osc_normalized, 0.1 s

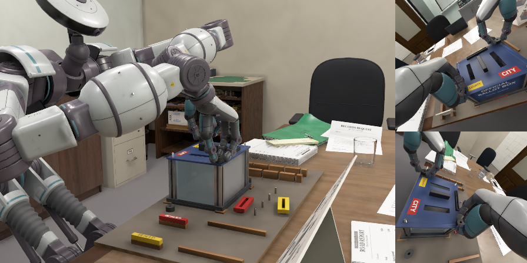R 726 -115 916, -1 -1 -100, 43 90 -1, 14, tips 20 39 153, 34 74 154, 9 74 155. L 587 77 916, 0 1 -100, -99 -12 0, 15, tips 22 -39 153, 33 -73 154, 9 -75 155. Base. Camera 1177 -1154 1223, -43 88 -21, 90 44 -1

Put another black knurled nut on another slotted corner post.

[0.000, 0.000, 0.000, -0.004, -0.001, -0.248, 1.00, 0.000, 0.000, 0.000, 0.000, 0.000, 0.000, 0.000, 0.000, 0.000, 0.002, 0.002, 0.000, -0.004, -0.002, -0.246, 1.00, 0.000, 0.000, 0.000, 0.000, 0.000, 0.000, 0.000, 0.000, 0.000, 0.000, 0.000, 0.000]
